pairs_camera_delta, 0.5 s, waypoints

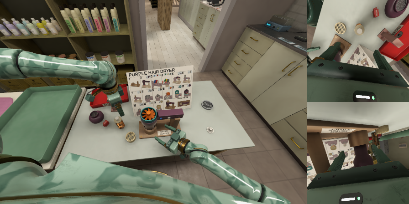R 49 173 579, -71 -26 65, -65 61 -46, 82. L -181 21 531, 0 61 79, -49 -69 54, 101. Base. Head 12 52. Camera 642, 0 -61 -79

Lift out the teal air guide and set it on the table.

R: position x=+0 y=+0 z=+0 | L: position x=+153 y=+12 z=-38 rotation rx=-0.3 ry=+13.0 rz=+17.1 | head pan=-0.1 tilt=-0.1
